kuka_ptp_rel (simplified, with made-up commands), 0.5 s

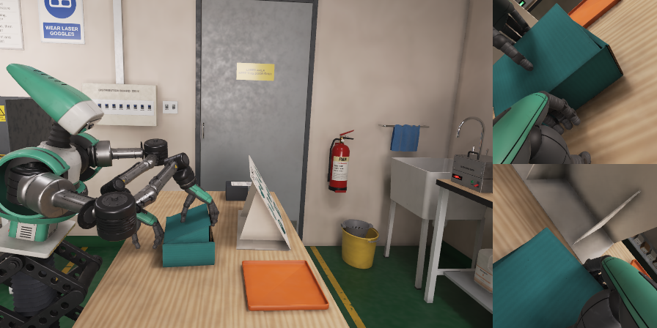R joints 91 36 -72 108 62 -88 55, 525 -47 105, -15 -4 -99, 96 23 -16, 81, tips 21 0 125, 21 97 125, 4 95 125, -13 95 122, -27 94 108. L joints 106 12 -103 128 52 -95 118, 355 -60 26, 0 0 -100, -100 0 0, 41, tips 15 -20 124, 21 -74 125, 4 -76 126, -13 -75 122, -28 -77 110. Torso joints 170. Base. Camera 497 -1240 546, 16 97 -20, 99 -15 3

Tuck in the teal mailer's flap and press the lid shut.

R: PTP_REL {A1 -0.67, A2 1.40, A3 0.56, A4 0.06, A5 1.28, A6 2.63, A7 -5.96}
R: GRIP(66.1)
R: SET_thumb({thumb_x -4.9, thumb_y -0.9, thumb_z -0.7})
R: SET_index({index_x 1.1, index_y -3.1, index_z -0.1})
L: GRIP(40.0)
